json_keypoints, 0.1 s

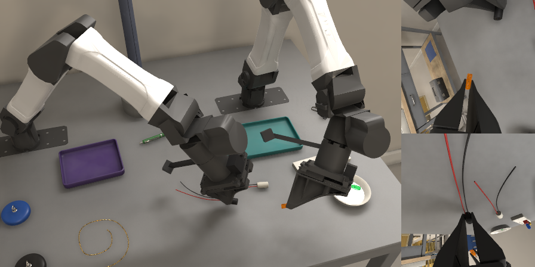R 373 124 25, 24 52 -82, -86 51 7, 13. L 451 230 77, 47 -44 -77, -55 53 -64, 9. Camera 873 -77 776, -67 19 -72, 27 96 0
{"right": {"points": [343.8, 62.0, 123.2, 386.9, 115.8, 23.7, 358.7, 132.5, 25.9]}, "left": {"points": [395.3, 282.3, 169.0, 443.4, 237.8, 67.5, 459.5, 222.3, 86.0]}}

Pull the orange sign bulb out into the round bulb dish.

{"right": {"points": [351.4, 71.5, 132.4, 398.4, 132.6, 39.3, 372.6, 147.7, 40.9]}, "left": {"points": [395.5, 282.3, 169.1, 444.4, 236.9, 68.6, 458.6, 223.2, 84.9]}}
